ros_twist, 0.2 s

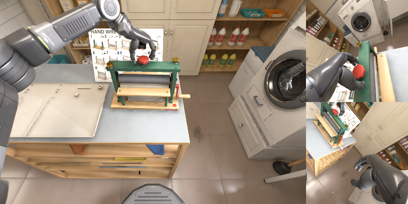R 336 -398 1161, 0 0 -100, 94 34 0, 33, tips 15 23 125, 24 70 126, 6 71 126, -10 40 66, -21 39 60. L 585 41 1104, 0 0 -100, -45 89 0, 63, tips 15 -8 125, 23 -87 126, 7 -86 126, -10 -41 60, -22 -41 53. Base. Head 0 50. Camera 73 -2 1438, 63 0 -77, 0 -100 0

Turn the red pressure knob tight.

right_twist: {linear: {x: 0.000, y: 0.000, z: 0.000}, angular: {x: 0.00, y: 0.00, z: 0.00}}
right_gripper: {position: 0.033}
right_thumb: {thumb_x: 0.000, thumb_y: 0.000, thumb_z: 0.000}
right_index: {index_x: 0.000, index_y: 0.000, index_z: 0.000}
right_middle: {middle_x: 0.000, middle_y: 0.000, middle_z: 0.000}
right_ring: {ring_x: 0.000, ring_y: 0.000, ring_z: 0.000}
right_little: {little_x: 0.000, little_y: 0.000, little_z: 0.000}
left_twist: {linear: {x: 0.013, y: -0.010, z: 0.004}, angular: {x: 0.00, y: 0.00, z: 0.04}}
left_gripper: {position: 0.064}
left_thumb: {thumb_x: 0.000, thumb_y: 0.000, thumb_z: 0.000}
left_index: {index_x: 0.001, index_y: 0.006, index_z: 0.000}
left_middle: {middle_x: 0.000, middle_y: 0.000, middle_z: 0.000}
left_ring: {ring_x: 0.000, ring_y: 0.000, ring_z: 0.000}
left_little: {little_x: 0.001, little_y: 0.004, little_z: 0.006}
cmd_vel: {linear: {x: 0.000, y: 0.000}, angular: {z: 0.00}}
head: {pan: 0.00, tilt: 0.00}
